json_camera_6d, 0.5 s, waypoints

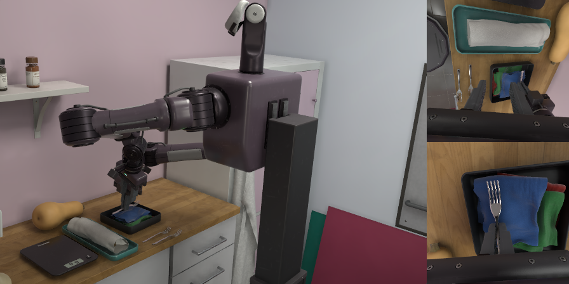R -348 253 1837, -20 91 38, 78 38 -50, 5. L -295 181 1613, -21 78 59, -72 -53 45, 40. Base. Camera 1708, 6 -96 -27
{"right": {"position": [-0.348, 0.253, 1.837], "rotation": [0.595, -0.195, 0.780, 0.779, 0.378, -0.500], "gripper": 0.005}, "left": {"position": [-0.295, 0.181, 1.613], "rotation": [-0.664, 0.330, -0.671, -0.718, -0.533, 0.448], "gripper": 0.040}, "base": [0.000, 0.000, 0.000]}

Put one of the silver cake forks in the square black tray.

{"right": {"position": [-0.349, 0.264, 1.840], "rotation": [0.595, -0.195, 0.780, 0.779, 0.379, -0.500], "gripper": 0.005}, "left": {"position": [-0.294, 0.181, 1.613], "rotation": [-0.664, 0.329, -0.671, -0.717, -0.534, 0.448], "gripper": 0.040}, "base": [0.000, 0.000, 0.000]}
